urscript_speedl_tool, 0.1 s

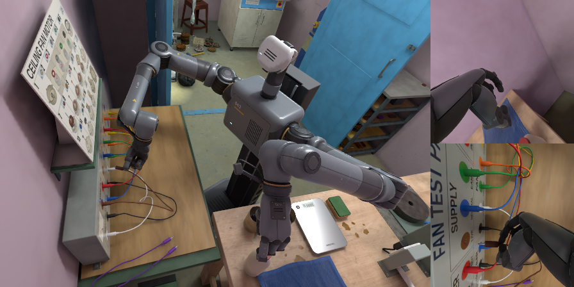R -221 795 525, -36 54 -76, 10 84 54, 0, tips 17 34 108, 24 50 109, 6 44 68, -13 41 61. L 202 567 202, 7 99 -13, 0 13 99, 18, tips 18 -22 107, 26 -70 109, 6 -44 75, -13 -40 67. Base. Camera 951, 12 74 66, 99 -16 0

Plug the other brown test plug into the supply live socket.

speedl(in_tool([0.056, 0.005, 0.079, -0.02, 0.05, 0.05]), a=5) # right
rq_move(254) # right
set_thumb([0.000, 0.000, 0.000]) # right
set_index([0.000, 0.000, 0.000]) # right
set_middle([0.000, 0.000, 0.000]) # right
set_ring([0.000, 0.000, 0.000]) # right
speedl(in_tool([0.000, 0.000, 0.000, 0.00, 0.00, 0.00]), a=5) # left
rq_move(206) # left
set_thumb([0.000, 0.000, 0.000]) # left
set_index([0.000, 0.000, 0.000]) # left
set_middle([0.000, 0.000, 0.000]) # left
set_ring([0.000, 0.000, 0.000]) # left
set_base([0.000, 0.000, 0.00])
